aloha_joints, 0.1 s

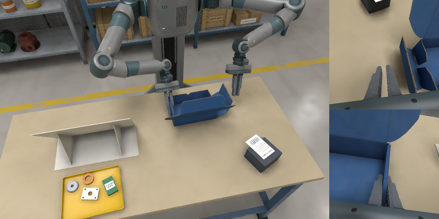R joints 82 29 -117 131 -157 87 -66, 559 -110 30, 67 1 -74, 2 -100 0, 9. L joints 96 58 -118 133 47 -61 92, 553 261 86, 48 -11 -87, 2 -99 14, 13. Torso joints 699. Base. Camera 1367 -257 1068, -62 9 -78, 18 98 -4
[1.682, 1.019, -2.054, 2.326, 0.814, -1.065, 1.602, 0.10, 1.423, 0.512, -2.047, 2.285, -2.746, 1.524, -1.148, 0.07, 0.699, 0.000, 0.000, 0.000]

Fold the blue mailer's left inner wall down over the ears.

[1.682, 1.020, -2.054, 2.325, 0.816, -1.063, 1.600, 0.41, 1.422, 0.511, -2.049, 2.284, -2.749, 1.525, -1.148, 0.06, 0.698, 0.000, 0.000, 0.000]
